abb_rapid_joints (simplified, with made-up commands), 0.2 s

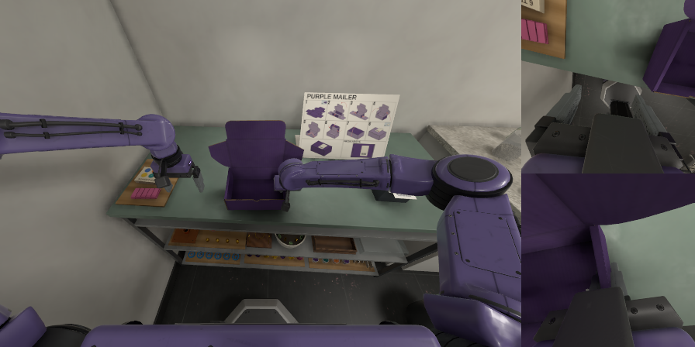R joints 102 32 63 105 -92 -72 102, 544 -94 887, 43 0 -90, 0 -100 1, 13. L joints 153 34 22 112 -27 -70 54, 459 245 1010, 1 0 -100, 0 -100 0, 94. Torso joints 743. Base. Head 0 49. Camera 120 2 1457, 66 0 -75, 0 -100 0
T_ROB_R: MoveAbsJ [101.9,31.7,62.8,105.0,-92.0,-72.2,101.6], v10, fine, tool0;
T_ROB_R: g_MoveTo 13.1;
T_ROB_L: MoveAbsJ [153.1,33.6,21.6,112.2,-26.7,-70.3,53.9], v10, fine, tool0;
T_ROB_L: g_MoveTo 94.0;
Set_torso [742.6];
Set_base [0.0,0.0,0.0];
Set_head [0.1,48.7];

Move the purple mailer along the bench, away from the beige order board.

T_ROB_R: MoveAbsJ [102.0,32.3,62.7,105.8,-92.3,-72.0,101.8], v300, fine, tool0;
T_ROB_R: g_MoveTo 6.7;
T_ROB_L: MoveAbsJ [153.4,33.5,21.6,112.5,-26.6,-70.4,54.1], v400, fine, tool0;
Set_base [45.0,-1.2,-3.3];
